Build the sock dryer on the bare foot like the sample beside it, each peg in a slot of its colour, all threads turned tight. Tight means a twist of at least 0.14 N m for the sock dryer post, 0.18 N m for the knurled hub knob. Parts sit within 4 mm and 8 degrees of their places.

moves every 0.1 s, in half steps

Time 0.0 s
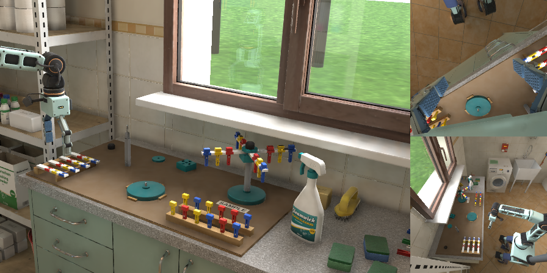C519 R383644618500600500437500578138e311564567

hold
R500496500
R500486500e500486500
R500472500e500470500
R500460500e500460500
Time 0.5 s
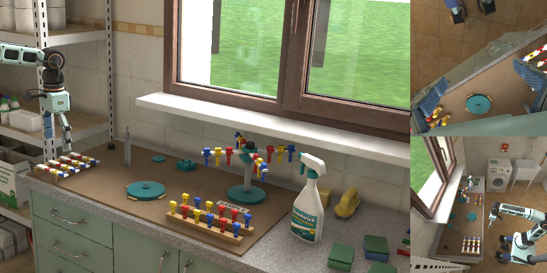C519 R383640618500600500437500578138e311561567

R500450500e500458500
R500450500e500458500
R500454500e500458500
R500458500e500458500
R500460500e500458500
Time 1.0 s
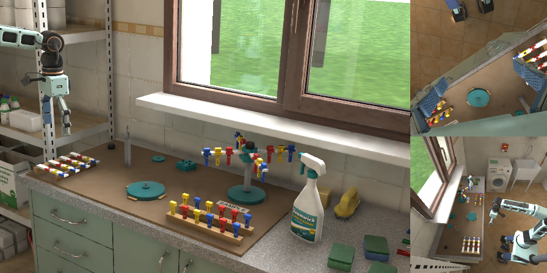C519 R383627618500600500437500578138e311549567

R500460500e500458500
R500462500e500460500
R500462500e500460500
R500462500e500460500
R500460500e500460500
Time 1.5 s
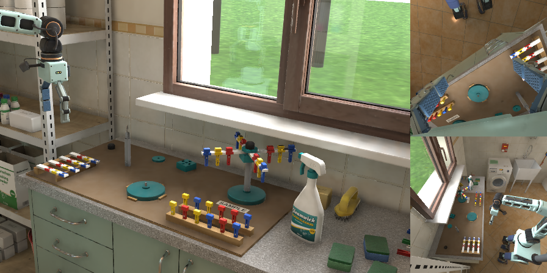C519 R383616618500600500437500578138e311538567

R500466500e501460502
R500480500e501466502
hold
hold
hold
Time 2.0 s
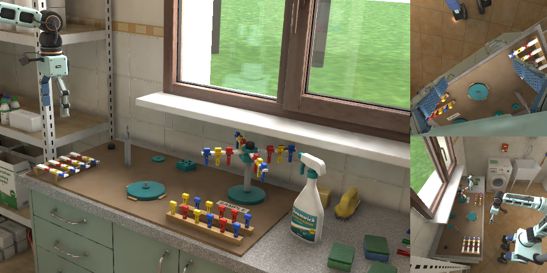C519 R383612618500600500437500578138e311531568

hold
hold
R500498500
B503497500
B507492500
B512486500
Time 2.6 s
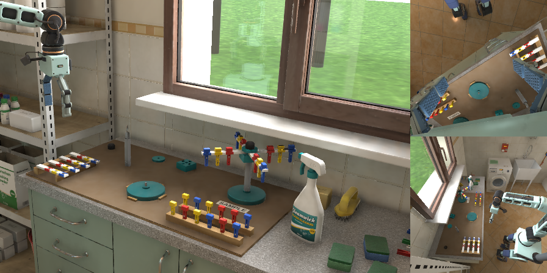C519 R386612618501600500437501578138e313531567

B517482500
B521477500
B524473500
B526470500
B529468500
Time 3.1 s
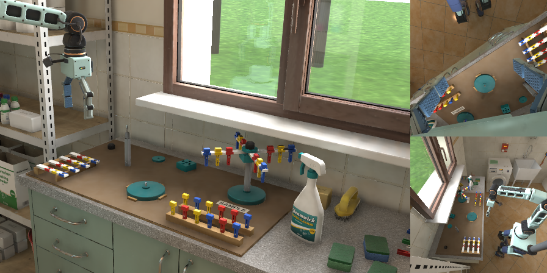C519 R404612615500600500437501578138e330531564

B531466500
B532464500
B533463499
B533463499
B532464500
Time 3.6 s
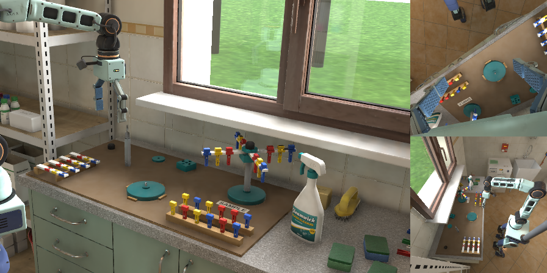C519 R431612610500600500437500578138e356531560

B530466500
B528469500
B527471500
B524474500
B520478500
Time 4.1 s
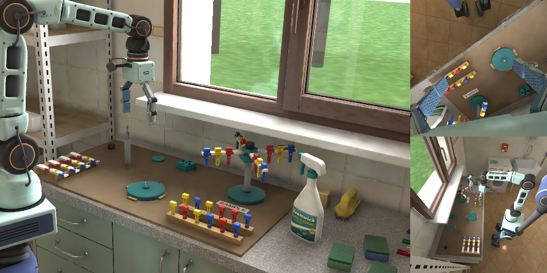C519 R452612607500600500437500578138e379531556

B515482500
B511487500
B507493500
hold
hold
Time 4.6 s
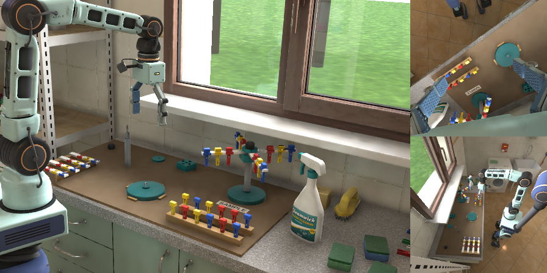C519 R459612606500600500437500578138e387531555

hold
hold
hold
hold
R497502502
R478512510500496500500
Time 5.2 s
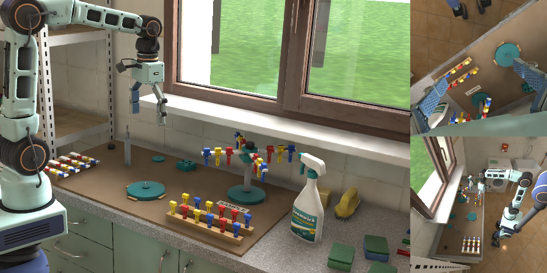C519 R458612606500600500437500578138e387531555

R457524522500492500500
R439534538500490500500
R431540552500486500460
R430542564500484500460
R435542573500482500460
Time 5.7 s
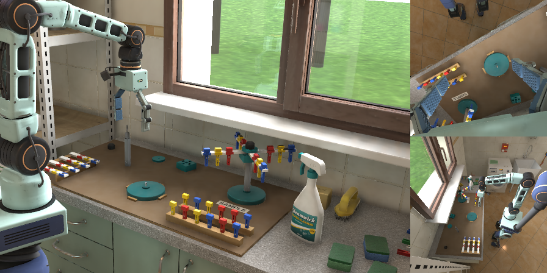C519 R442621617501600499429501570130e384531554

R443540579501482502460
R448536584501480502460
R456534590503480501460
R463532594503480501461
R470530594501480502500
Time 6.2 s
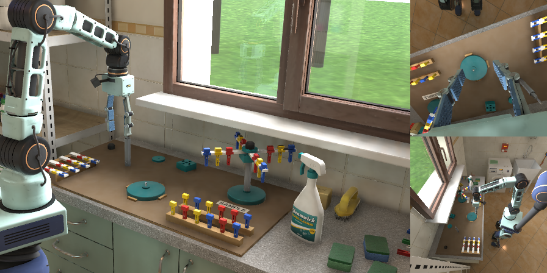C519 R429631641500600499417501556060e389533568

R475530599500480500500
R479528603502478499500
R483526601503478501500
R490526602503480501500
R494526601503480501500
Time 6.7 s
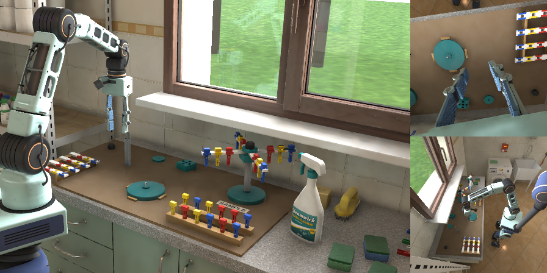C519 R423639669500600499408500539050e397542590

R497524602503482501500
R500524603502482499500
R503528604502482499500
R506532602503482501500
R508538594503484501500
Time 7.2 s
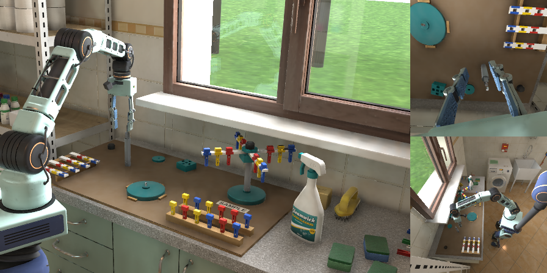C519 R423647697500600499402500522050e403560613

R511544581502488499500
R508546551503492498500
R504542520
R501522502
hold
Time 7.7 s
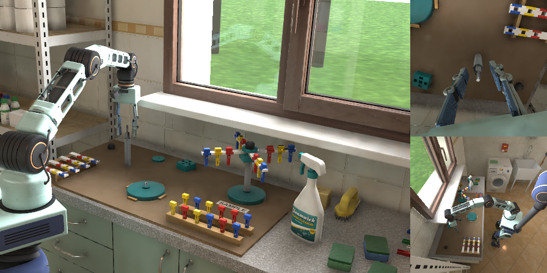C519 R424657708500600500401500515050e404574624

hold
R504514503500498500500
R505532504
R504544503
R501544502
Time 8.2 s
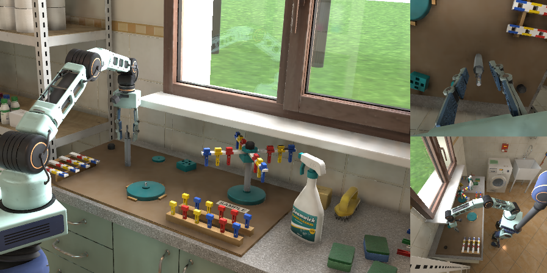C519 R425663709500600500401500515050e405576625

R500534500
R500526500500500500460
R500514500500500500460
R500504500500500500460
R500500500500500500463
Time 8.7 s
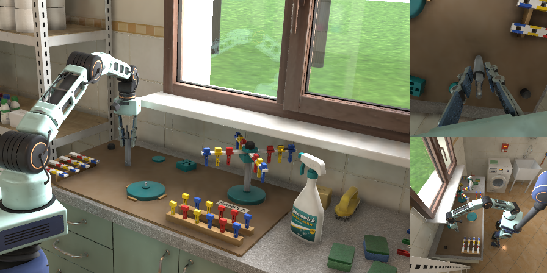C519 R425669709500600500401500515024e405577626

hold
hold
R500494500
R500470500
R501442497500494500500
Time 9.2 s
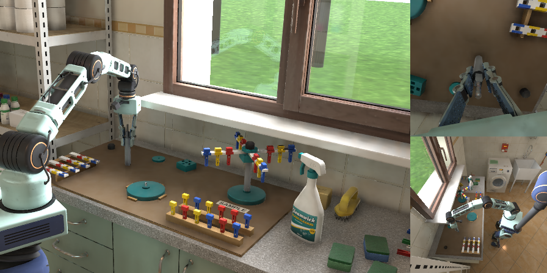C519 R425667709500600500401500515023e405577625

R509422479500466500500
R520416457500434500500
R529428433501418502500
R534450422500412500500
R537468418500408500500
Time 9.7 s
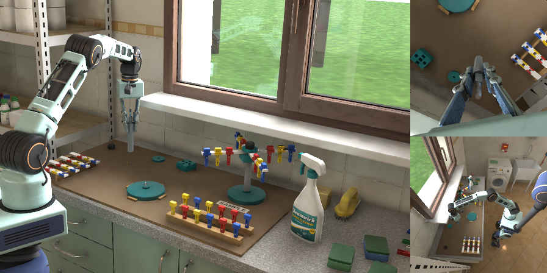C519 R431648696500600501409501458023e409561612

R537478418498408501500
R537488418498408501500
R535494419499408498500
R533498420499410498500
R535502419497410499500
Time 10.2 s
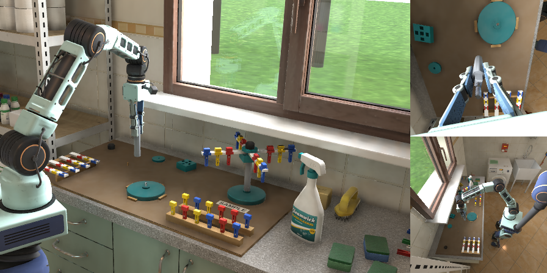C519 R441645674500600501473501404023e415549593

R540508416498410501500
R539514414498412501500
R538528415500412500500
R534540422500420500500
R522546449500446500500
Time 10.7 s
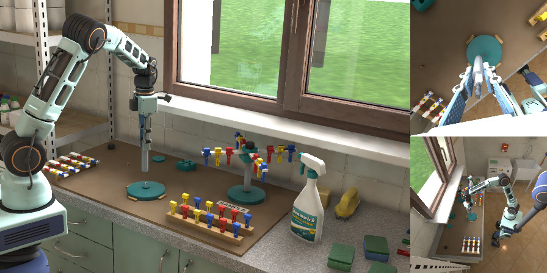C519 R451651651500600500552500414023e419544577

R511544478500472500500
R503528496497488499500
hold
R498498501500500500500
R498498501
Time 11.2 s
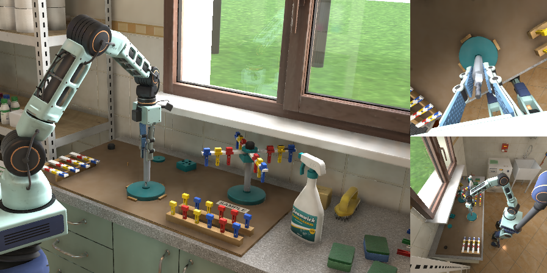C519 R452657648500600500563500422023e422545577

R500502500
R499510498
R496516497
R497520499
R499520498
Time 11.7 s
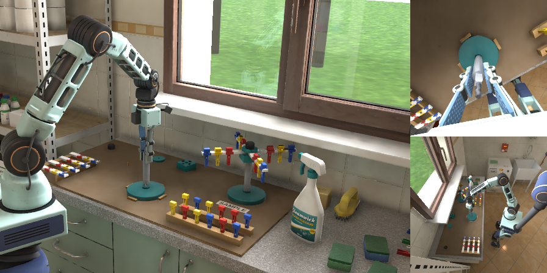C519 R452660648500600500563500422023e423546577

hold
R502504499
hold
hold
R503504501500550500500
R503502501500600500500
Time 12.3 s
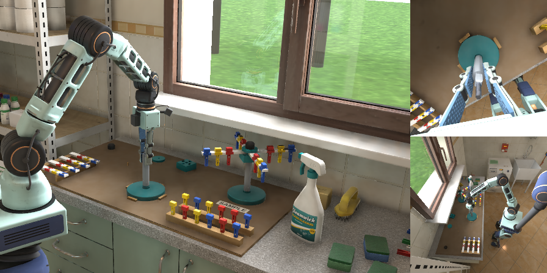C519 R451661648500600500551500414023e422546578

R503502501500620500500
R503502501500620500500
R503502501499622498500
R503502501499620498500
R503502501500622500500
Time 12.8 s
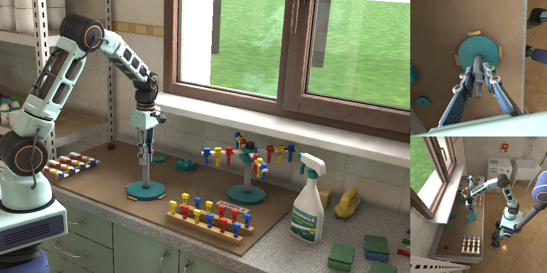C519 R451661648500600500445500416023e416544582

R503502501498622501500
R503502501498620501500
R503502501498620501500
R503502501498618501500
R503500501498622501500
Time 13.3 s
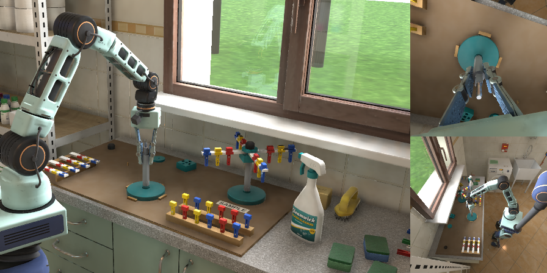C519 R451661648500600500401500513023e410544586

R502500499500622500500
R502500499500620500500e474500519
R502500499500620500500
R502500499500618500500
R502500499498620501500
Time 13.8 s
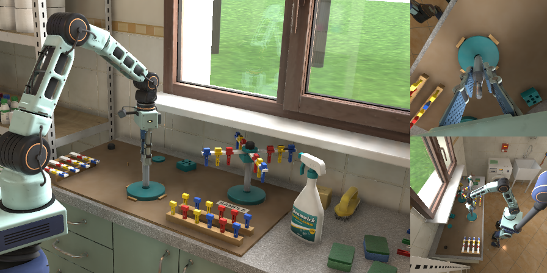C519 R451661647500600500471500596023e404544590

R502500499498618501500
R502500499498620501500
R502500499497620499500
R500500500497618499500
R501500502498618501500
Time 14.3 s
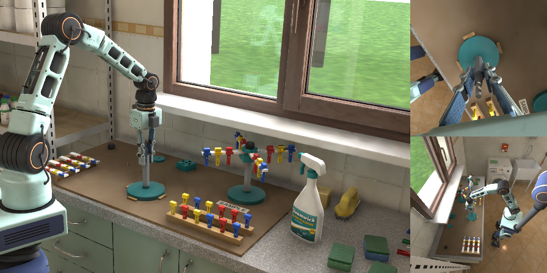C519 R451661647500600500573500568023e398544595

R501500502498620501500
R501500502498620501500
R501500502498618501500
R501502502498618501500
R501502502498620501500e470514528
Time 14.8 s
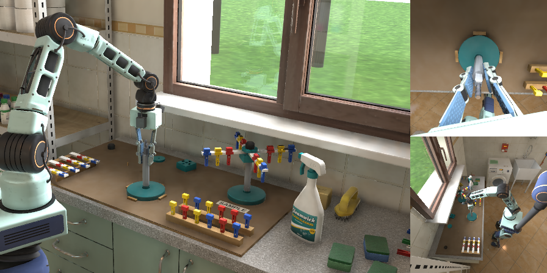C519 R451661647500600500593500463023e392546600

R503502501500610500500e456524540
R501502502500568500500
hold
R503502501500504500500
hold
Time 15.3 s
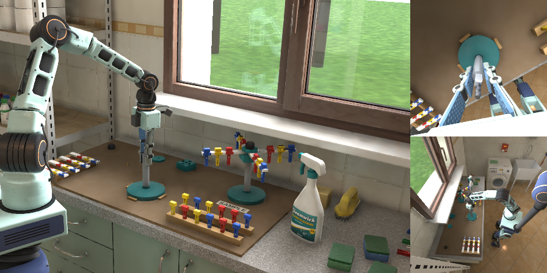C519 R451661647500600500561500421023e386550605

hold
R503502501500498500517
hold
hold
hold
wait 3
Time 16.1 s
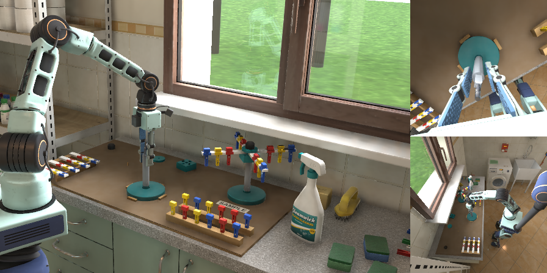C519 R452662648500600500561500421039e387550605

hold
R498500501500492500500
R498500501500450500500
R500500500500404500500
R502500499502386499500
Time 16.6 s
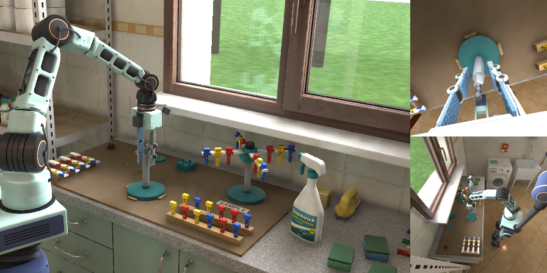C519 R452662648500600500585500448040e389548603

R500498500502382499500
R499498498502380499500
R500500500500380500500
R500500500500380500500
R500500500502380499500
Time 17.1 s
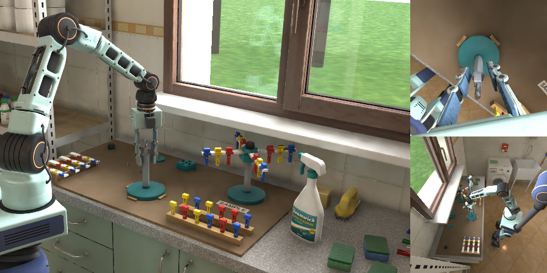C519 R452662648500600500583500555040e396545597

R499500498502382499500
R500500500500382500500
R500500500500382500500
R500500500500382500500
R500500500500380500500
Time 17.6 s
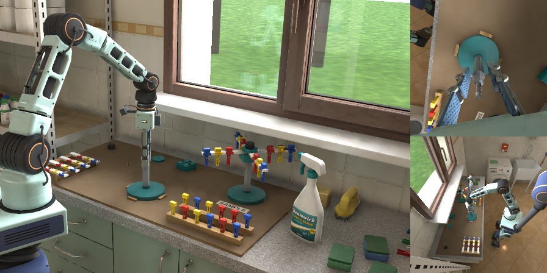C519 R451662647500600500487500599040e402544592

R500500500500382500500e515498490
R500500500500380500500
R500498500500380500500
R502498499500382500500
R500500500500382500500
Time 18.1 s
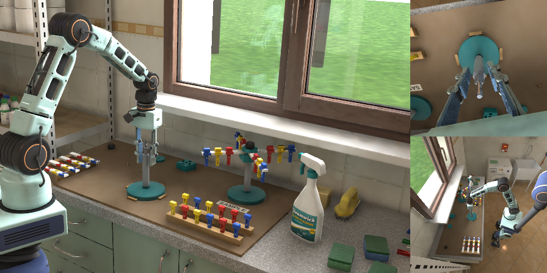C519 R452662647500600500405500531040e407544589

R500500500501380502500
R500500500501380502500
R500500500502382499500
R500500500502380499500
R500500500500382500500
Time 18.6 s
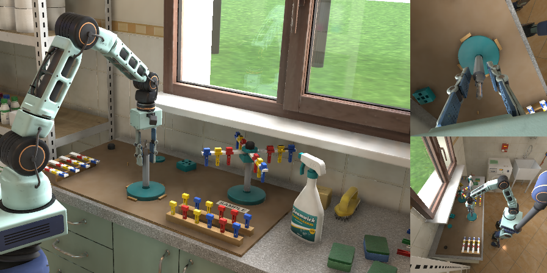C519 R451662648500600500431500428040e412544584

R502500499500380500500
R500502500500382500500
R499502498500382500500
R500500500500382500500
R500500500502390499500
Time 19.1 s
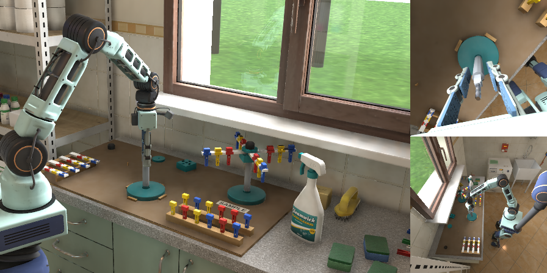C519 R452662647500600500536500407040e419545580

R500500500502430499500
R500500500
hold
hold
R500500500500500500460
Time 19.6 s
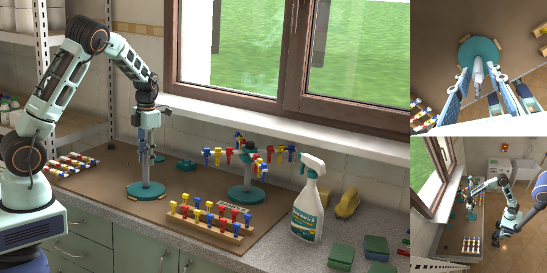C519 R452662648500600500562500422040e420545579

hold
hold
hold
hold
hold
